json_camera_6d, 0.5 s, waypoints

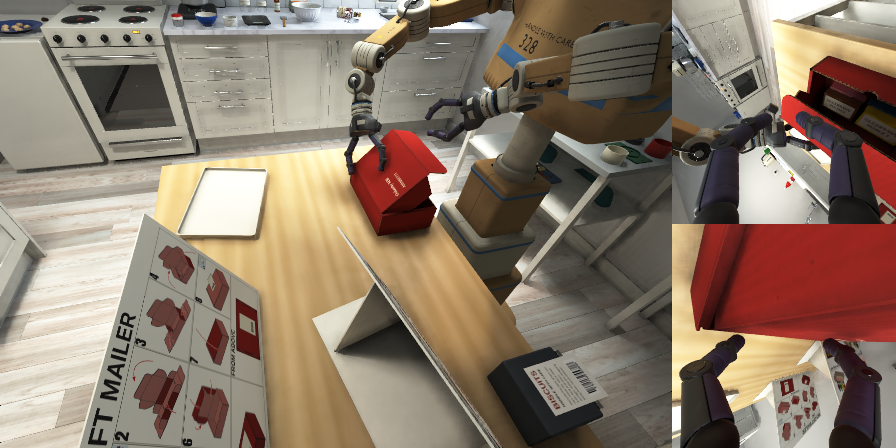R 85 -161 915, 7 99 9, 71 1 -70, 93, tips 0 -55 146, 0 55 146. L 264 -276 878, -66 6 75, 12 99 3, 27, tips 0 22 146, 0 -21 147. Base. Camera 1465, 6 -71 -70
{"right": {"position": [0.085, -0.161, 0.915], "rotation": [0.698, -0.117, 0.707, 0.713, 0.013, -0.701], "gripper": 0.093, "thumb": [0.000, -0.055, 0.146], "index": [0.000, 0.055, 0.146]}, "left": {"position": [0.264, -0.276, 0.878], "rotation": [0.743, -0.108, 0.660, 0.120, 0.992, 0.028], "gripper": 0.027, "thumb": [0.000, 0.022, 0.146], "index": [0.000, -0.021, 0.147]}, "base": [0.000, 0.000, 0.000]}

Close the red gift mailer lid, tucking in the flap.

{"right": {"position": [0.085, -0.161, 0.916], "rotation": [0.694, -0.114, 0.711, 0.716, 0.017, -0.697], "gripper": 0.090, "thumb": [0.000, -0.055, 0.146], "index": [0.000, 0.053, 0.147]}, "left": {"position": [0.257, -0.289, 0.888], "rotation": [0.745, -0.113, 0.657, 0.128, 0.991, 0.026], "gripper": 0.027, "thumb": [0.000, 0.022, 0.146], "index": [0.000, -0.022, 0.147]}, "base": [0.000, 0.000, 0.000]}
